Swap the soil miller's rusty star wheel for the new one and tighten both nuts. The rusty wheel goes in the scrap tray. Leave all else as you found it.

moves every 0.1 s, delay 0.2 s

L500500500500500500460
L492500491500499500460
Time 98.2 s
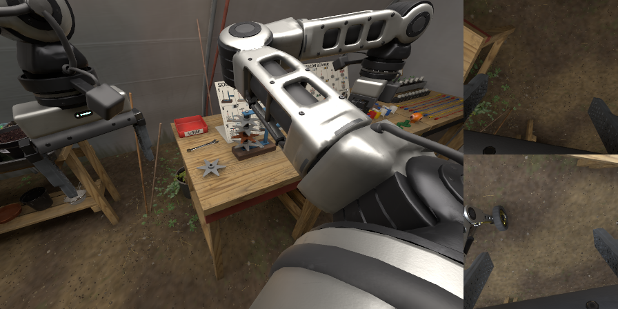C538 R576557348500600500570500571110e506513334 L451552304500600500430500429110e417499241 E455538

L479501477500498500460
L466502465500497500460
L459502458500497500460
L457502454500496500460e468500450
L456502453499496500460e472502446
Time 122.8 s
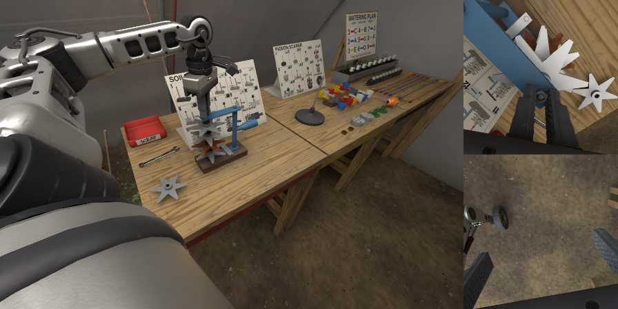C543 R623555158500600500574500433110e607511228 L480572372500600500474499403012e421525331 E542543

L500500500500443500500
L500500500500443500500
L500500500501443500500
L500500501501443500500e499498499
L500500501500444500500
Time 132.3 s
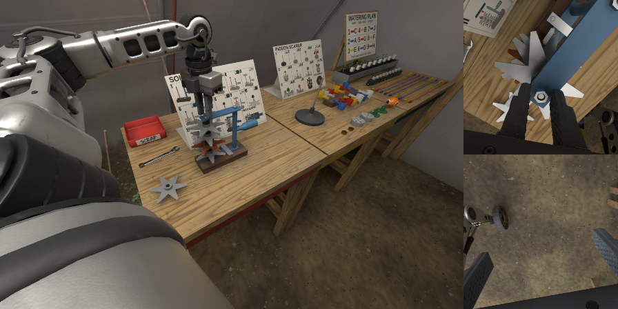C543 R623555158500600500574500433110e607511227 L480571372500600500568500427022e421524331 E542543

L500500500500556500500
L500500500500556500500
L500501500500557500500
L500500500500557500500
L500500500500557500500
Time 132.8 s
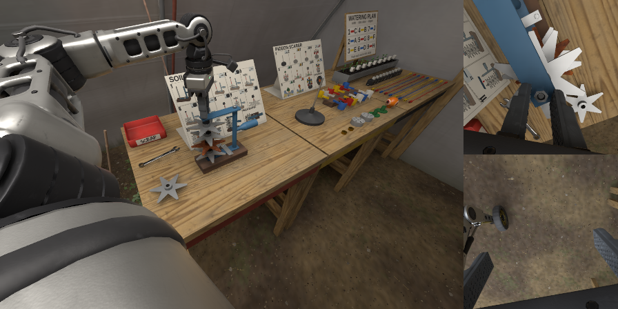C543 R623555158500600500574500433110e607511227 L480571372500600500478500403022e421524331 E542543

L500500500500557500500
L500500500500556500500e501497500
L500500500500556500500
L500499500500557500500
L500500500500557501500
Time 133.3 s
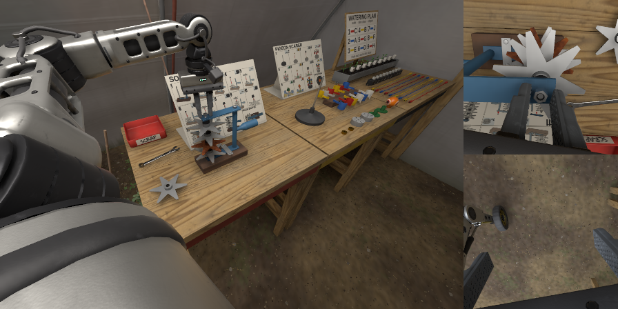C543 R623554158500600500574500433110e607511227 L480571372500600500403500475022e421524331 E543543

L500500500500557500500
L500500500500553500500
L499500500500532500500
L500500500500511500478
hold
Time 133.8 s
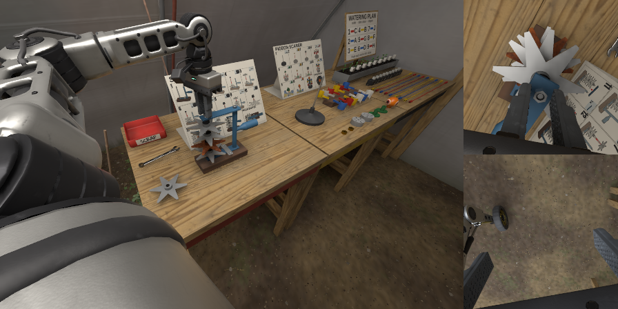C543 R623554158500600500574500433110e607511227 L480571372500600500428500569022e421525331 E542543

hold
hold
L500500501500495500500
L500500501500475500500
L500500501500454500500e501496500
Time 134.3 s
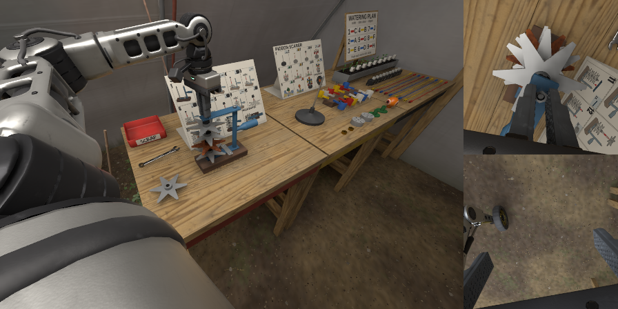C543 R623554158500600500574500433110e607511227 L480571372500600500430500572012e421525331 E542543

L500500501500445500500
L500500501501443500500
L500500501501442500500
L500500501500442500500
L500500501500443500500
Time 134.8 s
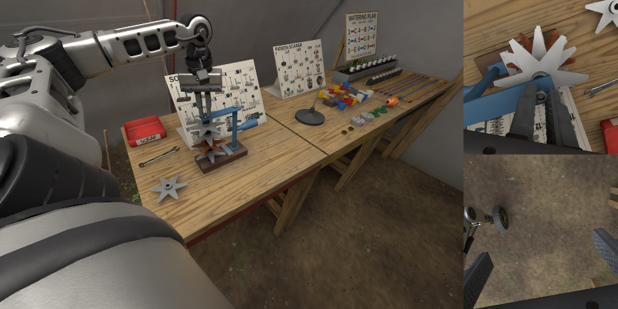C543 R623555158500600500574500433110e607511228 L480571372500600500401500490012e421524331 E543543

L500500501500443500500e499498499
L500500501501443500500
L500500501501443500500
L500500501500443500500
L499500501500443500500
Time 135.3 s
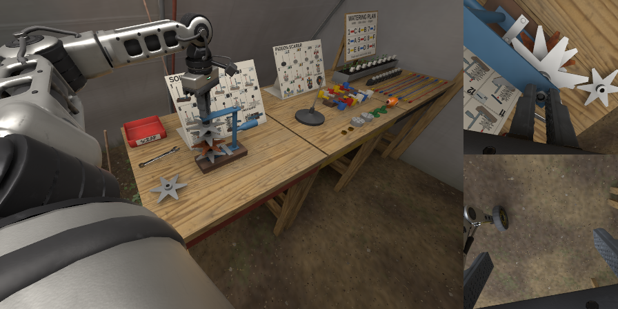C543 R623555158500600500574500433110e607511228 L480571372500600500464500407012e421524331 E542543

L499500501501443500500e499498499
L500500500501443500500
L500500500501443500500
L500500500500443500500
L500500500500443500500
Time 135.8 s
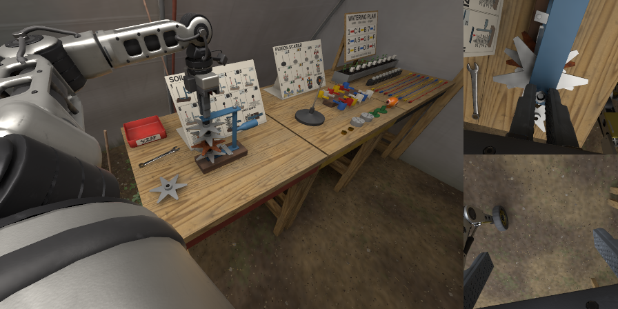C543 R623555158500600500574500433110e607511227 L480571372500600500575500433012e421524331 E543543

L500500500500444500500e501497500
L500500500500444500500
L500500500500443500500
L500500500500443500500
L500500500500447500500
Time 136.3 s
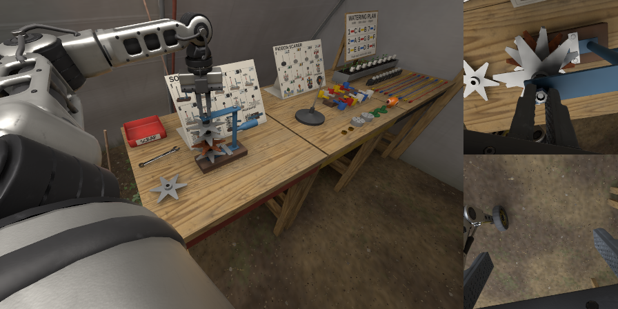C543 R623555158500600500574500433110e607511227 L480571372500600500597500525012e421523331 E542543

L500498500500467500500
L500496500500489500500
hold
L500499500
L500500500500500500500
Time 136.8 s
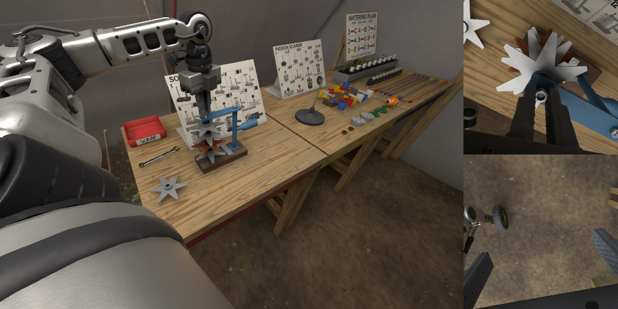C543 R623555158500600500574500433110e607511227 L480570372500600500564500577012e421524331 E543543

hold
L499498500
L498490499500503500500
L495484497500509500500
L485491493500523500500
L475502489500537500500
L470509486500546500500
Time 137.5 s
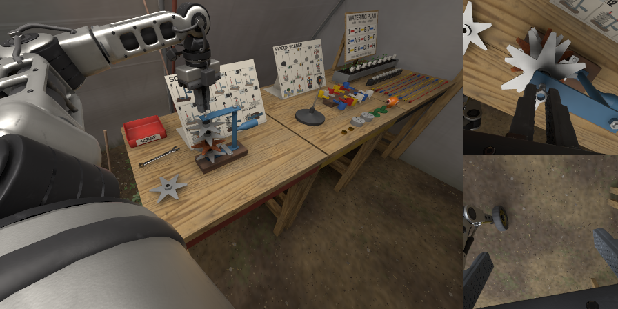C543 R623555158500600500574500433110e607511227 L479566371500600500569500572012e421523330 E543543

L467511484500550501500
L466510484500552501500
L466510484499553500500e478520475
L467511484499553500500e481523475
L468512485500553500500e482520474
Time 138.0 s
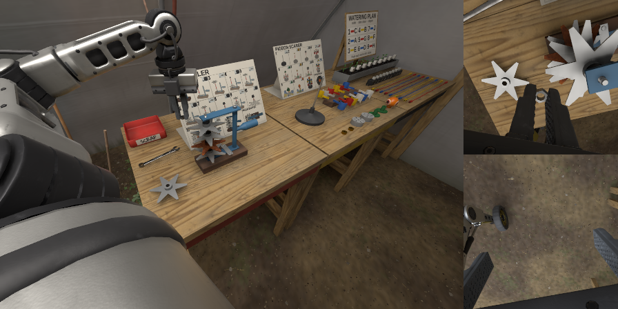C543 R623554158500600500574500433110e607511227 L460570363500600501599500484012e405534317 E542543

L471516488500553500500
L474521492500553501500
L479527498500553501500
L484534503500553501500
L491542509500553500500
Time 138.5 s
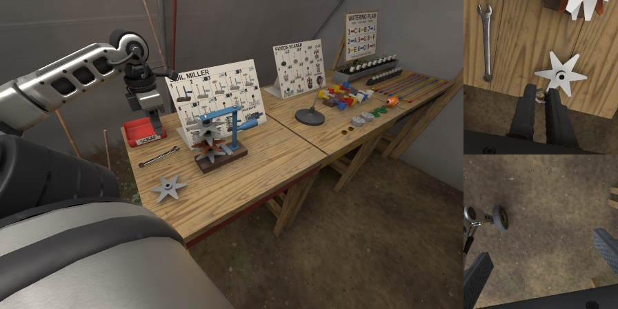C543 R623554158500600500574500433110e607511227 L445578357500600500548500412012e398541306 E543543

L497549515500553500500e503498506
L500555519500552500500e507495514
L502556521500550499500e512490522
L502550516501538500500e513488522
L502541510501523500500e513489520
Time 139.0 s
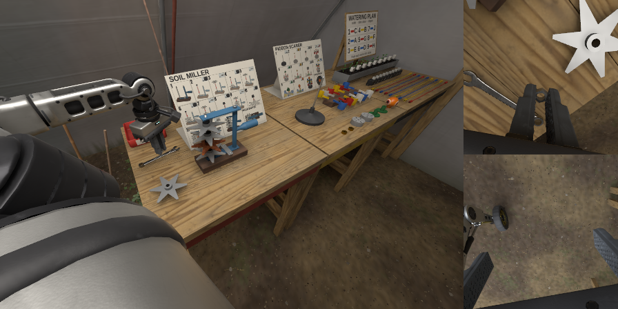C543 R623554158500600500574500433110e607511227 L441603362500600499451499413012e397539306 E543543

L501530505501511499500e510491516
L501520502
L501510500500500500500
hold
hold
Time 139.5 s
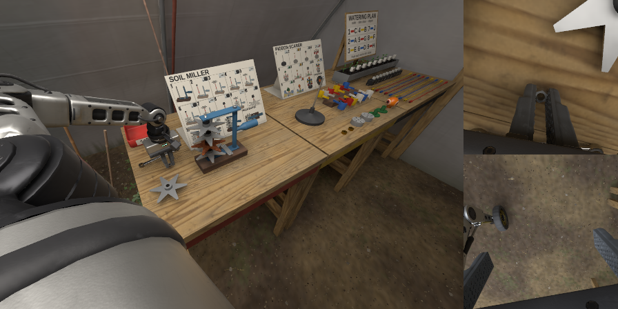C543 R623555158500600500574500433110e607511227 L441624367500600500420500439012e404534316 E542543

hold
L500501500500500500514
hold
hold
hold
L500491501
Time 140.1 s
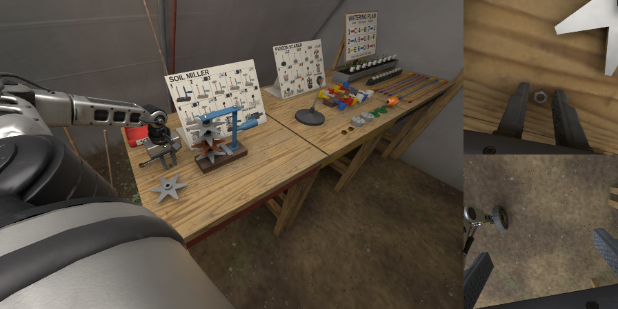C543 R623555158500600500574500433110e607511227 L441624367500600500420500439026e404534316 E542543

L501475502
L503460508500502500500
L505451517500506500500
L507448523500508500500
L510446526500509500500
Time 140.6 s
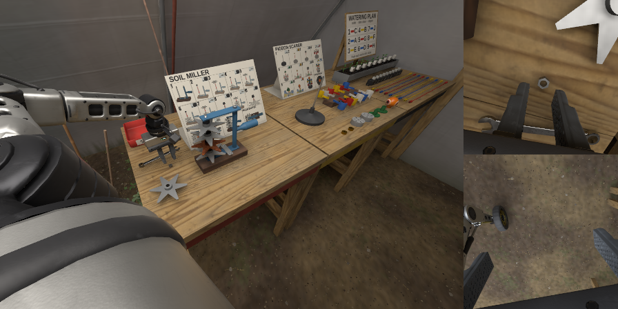C543 R623555158500600500574500433110e607511228 L442614369500600500420500440026e402534314 E543543

L516447525500512500500
L525450522499516501500
L536456518499520501500
L546464513500524500500
L553472508500526500500e534484524
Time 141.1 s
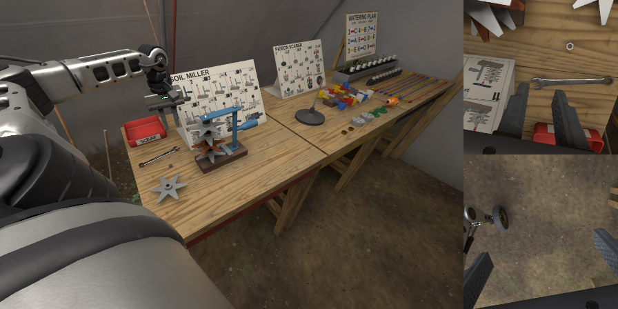C543 R623554158500600500574500433110e607511227 L452582383500600500407500463026e413530325 E543543

L557478504500527500500e536482522
L559481502501528500500
L559483501500528500500
L556484501500526500500
L550486500500524500500
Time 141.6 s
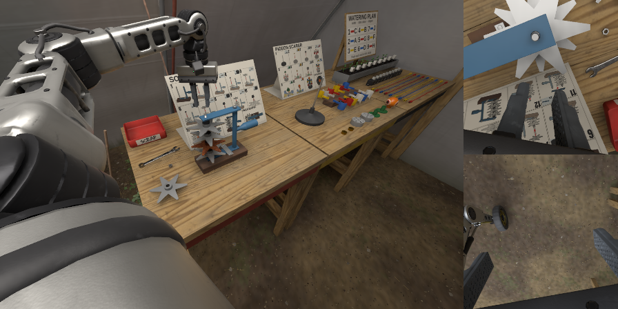C543 R623555158500600500574500433110e607511227 L479569386500600500400500509026e429523335 E542543

L538493500500518500500
L522505501500510500500
L509509501501505499500
L502506500
L500501500
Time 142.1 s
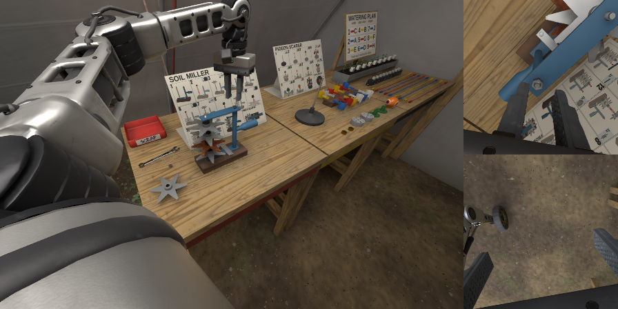C543 R623555158500600500574500433110e607511227 L503565387499600500411500546026e448519341 E542543

hold
hold
L500507500
L500513501
L499514501
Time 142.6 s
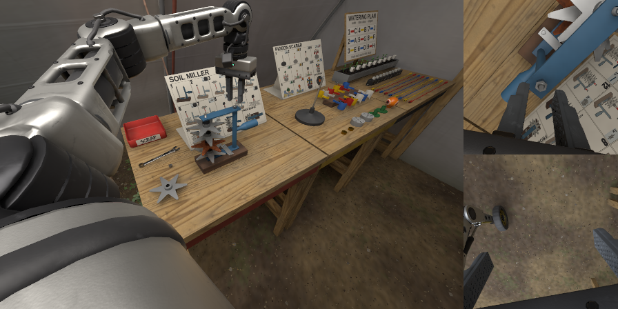C543 R623555158500600500574500433110e607511227 L503566387500600501412500547026e448519341 E542543

L499511500500500500497
L500506500
L500502500500499500474
hold
hold
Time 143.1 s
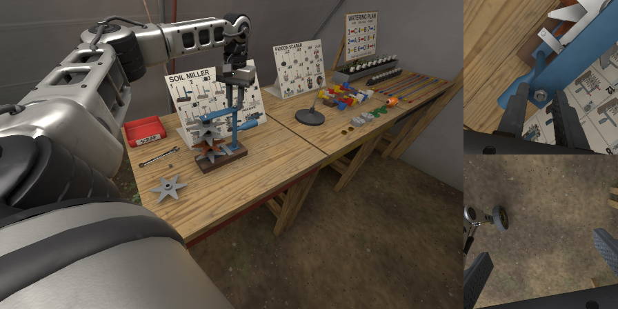C543 R623555158500600500574500433110e607511227 L503572387500600500412500547026e447521341 E543543

hold
hold
hold
L500500500500497500500
L500500500500477500500
L500500500500456500500e501497500
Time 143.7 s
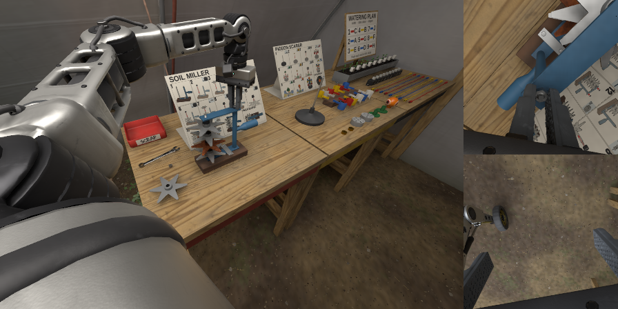C543 R623555158500600500574500433110e607511227 L503572387500600500411500546012e447521341 E542543

L500500500500448500500
L500500500500446500500
L500500500500446500500
L500500500500446500500
L500500500500446499500e500497500
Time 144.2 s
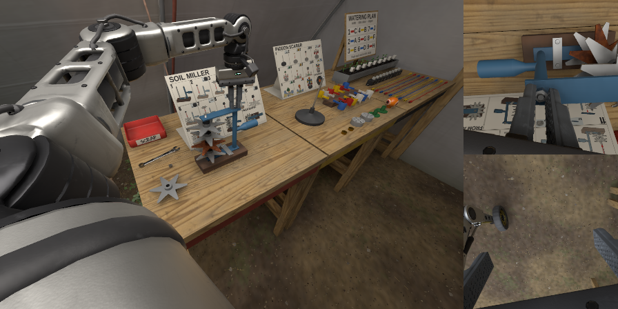C543 R623555158500600500574500433110e607511227 L503572387500600500412500453012e447521341 E543543

L500500500500446499500
L501500501500446500500
L501500501500446500500
L501500501500446500500
L500500501501446500500e499496499
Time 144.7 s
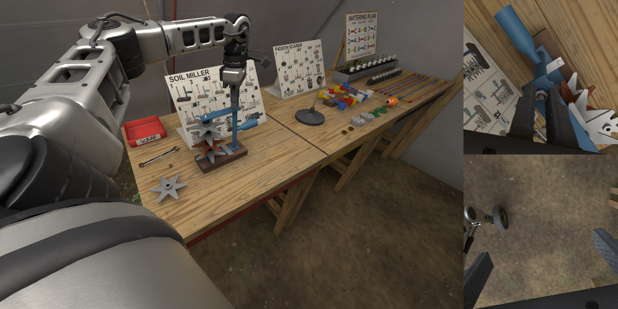C543 R623555158500600500574500433110e607511228 L503572387500600500485500401012e448520341 E543543

L501500501501446500500
L501500501501446500500
L501500501501446500500
L500500501501446500500
L500500501501446499500e500495500
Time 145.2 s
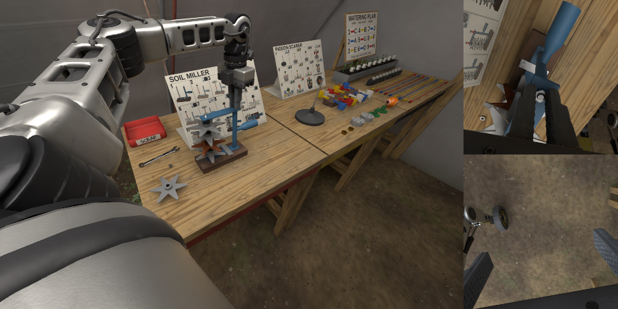C543 R623555158500600500574500433110e607511228 L503572387500600500578500437012e448519341 E543543

L500500501500446499500
L500500501500446500500
L500500501500446500500
L500500501500446500500
L500500501500446500500
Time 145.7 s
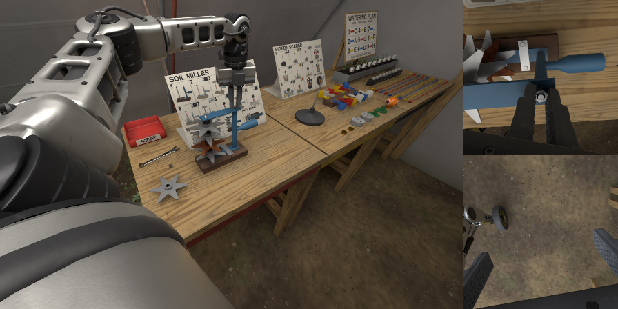C543 R623555158500600500574500433110e607511228 L503572386500600500594500535012e448518341 E543543

L500500501500446500500
L500500501500449500500
L500500501500469500500
L500500501500490500500
hold
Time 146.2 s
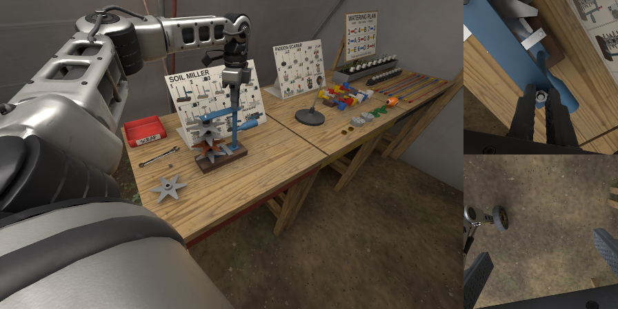C543 R623555158500600500574500433110e607511228 L503572387500600500524500597012e448518341 E542543

hold
L499500501501500500510
hold
hold
hold
L501500500500513501500e503497500
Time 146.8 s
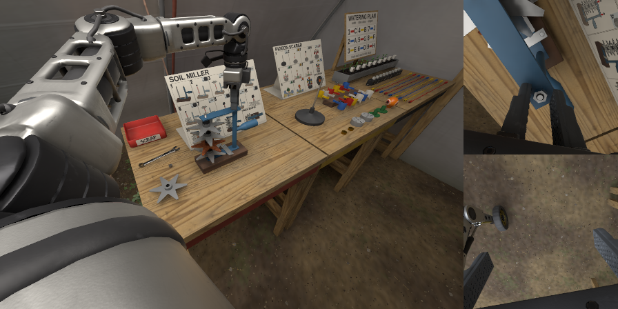C543 R623555158500600500574500433110e607511227 L503572387500600500520500598022e447518341 E542543

L501500500500536501500
L500500500500552500500
L499500500500556500500
L500500500500557500500
L500500500500557500500e500499500
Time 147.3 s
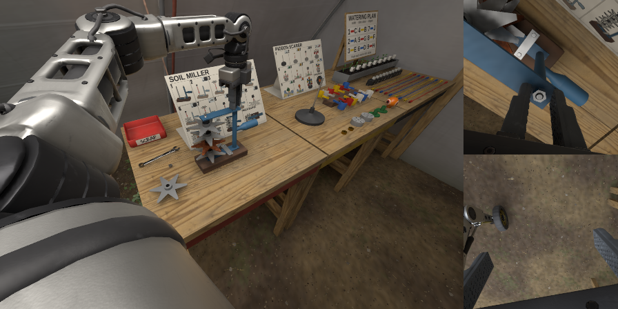C543 R623555158500600500574500433110e607511227 L503572387500600500562500578022e448518341 E542543

L500500500500557500500
L500500500500557500500
L500501500500557501500
L500500500500556501500
L500499500500556500500
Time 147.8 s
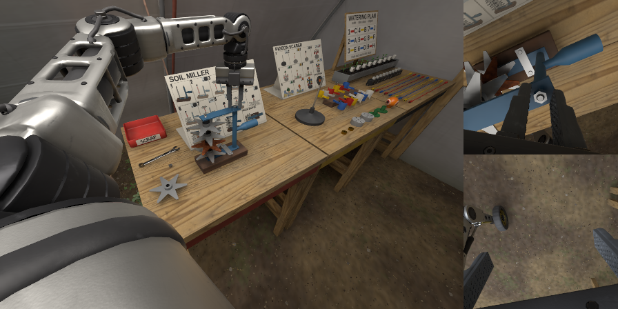C543 R623554158500600500574500433110e607511227 L503572387500600500598500480022e447518341 E543543

L500500500500557500500
L500501500500557500500e500499500
L500500500500557500500
L501499500500557500500
L500500500500556500500
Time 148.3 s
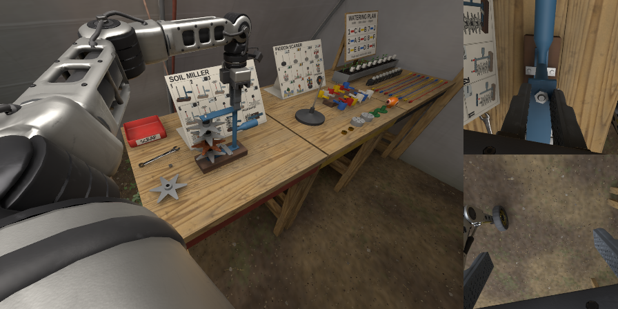C543 R623554158500600500574500433110e607511227 L503572387500600500528500404022e448519341 E543543

L500500500500556500500
L499500500500557501500
L500500500500557501500e501499500
L500501500500557500500
L500500500500557500500
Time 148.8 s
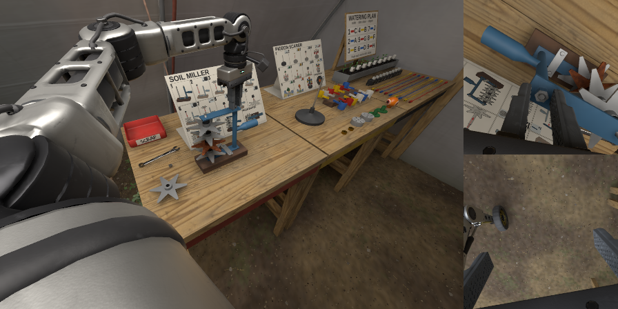C543 R623554158500600500574500433110e607511227 L503572387500600501428500431022e447521341 E543543

L500500500500556500500
L500500500500556501500
L500500500500557501500
L500500500499544500500e501499500
L500500500500520500500
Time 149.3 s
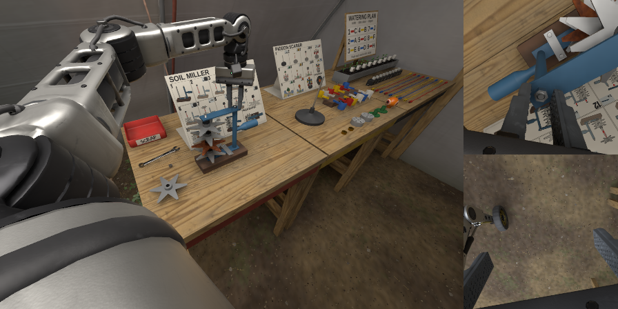C543 R623555158500600500574500433110e607511227 L503572387500600501405500532022e447521341 E542543

L500500500500505500478
L500500500
hold
hold
L500500501500487500500
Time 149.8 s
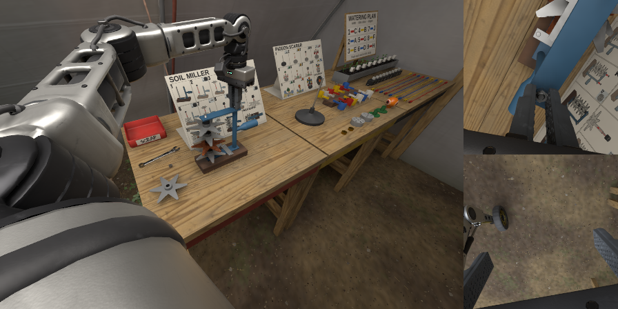C543 R623555158500600500574500433110e607511228 L503572387500600500426500567012e447521341 E542543

L500500501500464500500
L500500501501448500500
L500500500501443500500
L500500500500442500500e501496500
L500500500500443500500
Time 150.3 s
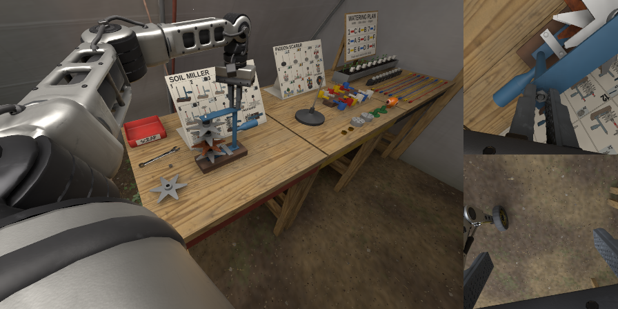C543 R623555158500600500574500433110e607511228 L503572387500600500403500526012e448521341 E542543

L500500501500443500500
L500500501500443500500
L500500501501444500500
L500500501501444500500e499496499
L500500501501443500500
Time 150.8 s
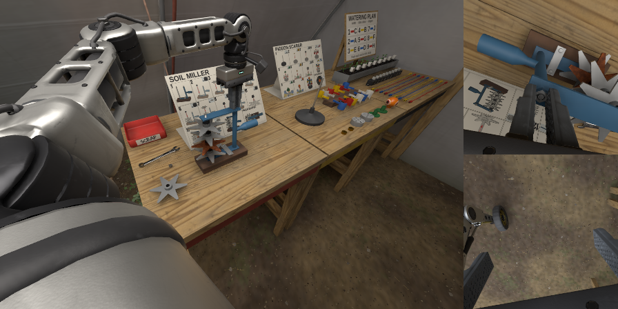C543 R623555158500600500574500433110e607511228 L503572387500600500433500426012e448520341 E542543

L501500501501443500500
L501500501501443500500
L501500501501443499500
L500500501501444499500
L500500501500444500500e500496499
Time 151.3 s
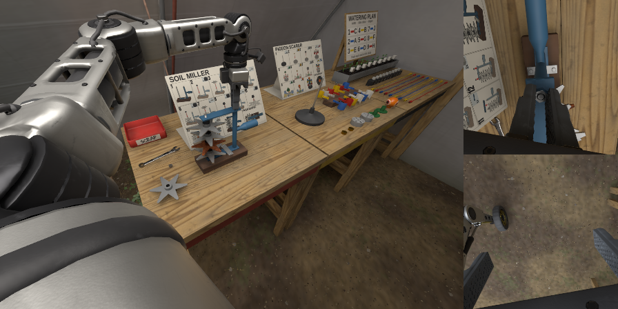C543 R623555158500600500574500433110e607511228 L503572387499600500535500406012e448519341 E543543

L500500501500443500500
L500500501501443500500
L500500501501443500500
L500500501500443500500
L500500501500443500500e501496499
